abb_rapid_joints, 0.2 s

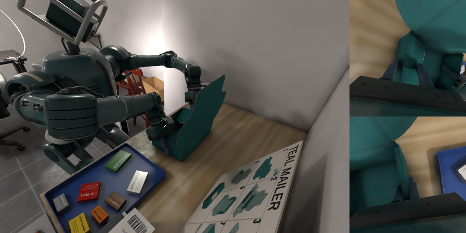R joints 107 23 -115 116 -105 76 115, 440 -86 28, 37 -14 -92, -35 -94 0, 9. L joints 84 47 -83 102 -90 64 36, 512 119 68, 24 -44 -87, -35 -87 34, 49. Torso joints 255. Base. Camera 593 -533 512, -23 79 -56, 96 29 1
T_ROB_R: MoveAbsJ [107.4,23.2,-114.6,115.6,-105.1,76.2,115.0], vmax, fine, tool0;
T_ROB_R: g_MoveTo 8.9;
T_ROB_L: MoveAbsJ [83.9,47.2,-82.5,102.3,-89.6,64.2,36.0], vmax, fine, tool0;
T_ROB_L: g_MoveTo 48.8;
Set_torso [255.5];
Set_base [0.0,0.0,0.0];

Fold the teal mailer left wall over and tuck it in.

T_ROB_R: MoveAbsJ [106.7,23.2,-115.4,115.7,-106.5,75.4,115.3], vmax, fine, tool0;
T_ROB_R: g_MoveTo 0.0;
T_ROB_L: MoveAbsJ [86.2,43.2,-87.2,103.6,-100.9,67.8,42.2], vmax, fine, tool0;
T_ROB_L: g_MoveTo 35.7;
Set_torso [254.7];
Set_base [0.0,0.1,0.0];
